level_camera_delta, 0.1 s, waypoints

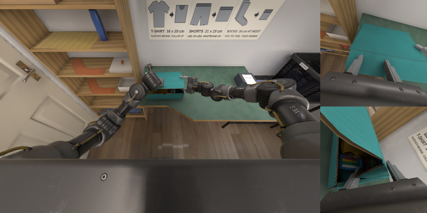R 155 582 588, -68 36 65, 3 -86 51, 72. L -31 512 505, 4 75 66, 100 -1 -4, 59. Base. Head 0 57. Camera 711, 0 84 54, 100 0 0

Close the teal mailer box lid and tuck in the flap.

R500498500499500500499 L500523503503501502500 B500500500 E502499
